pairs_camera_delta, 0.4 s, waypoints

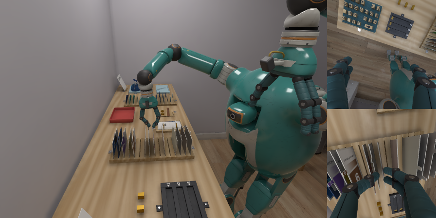R -61 76 901, 11 94 32, 99 -9 -6, 8, tips 0 -13 145, 12 12 147, -12 12 146. L 265 9 419, 0 92 40, -34 -38 86, 126, tips 0 75 145, 12 -74 147, -12 -74 147. Base. Camera 580, 0 -92 -40

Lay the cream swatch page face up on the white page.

R: position x=-7 y=+32 z=-42 rotation rx=+4.8 ry=-8.5 rz=+2.7 grip=+1 thumb thumb_x=+0 thumb_y=+0 thumb_z=-1 index index_x=+0 index_y=+1 index_z=-1 middle middle_x=+0 middle_y=+0 middle_z=+0 | L: position x=+0 y=+0 z=+0 rotation rx=+0.1 ry=+0.0 rz=+0.1 | base forward=+0 left=+0 turn_left=+0.0
